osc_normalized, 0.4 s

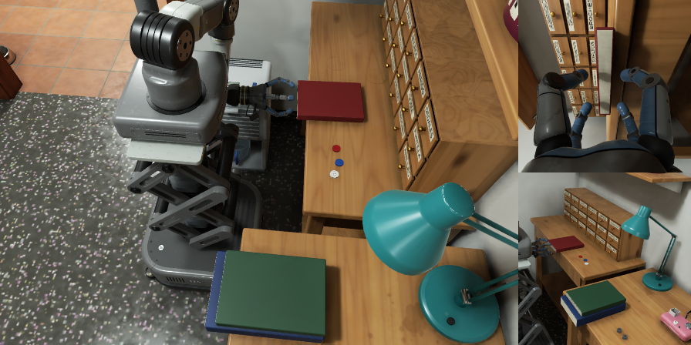R 303 199 12, 100 2 0, -1 71 -71, 63, tips 0 -39 123, 38 0 123, 0 38 123, -38 0 123. Camera 293 -665 883, -6 55 -83, 100 10 0

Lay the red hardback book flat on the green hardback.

[0.204, 0.004, 0.002, -0.001, 0.000, -0.017, 0.15, 0.000, 0.030, -0.001, -0.036, 0.000, -0.001, 0.000, -0.036, -0.002, 0.036, 0.000, -0.001]
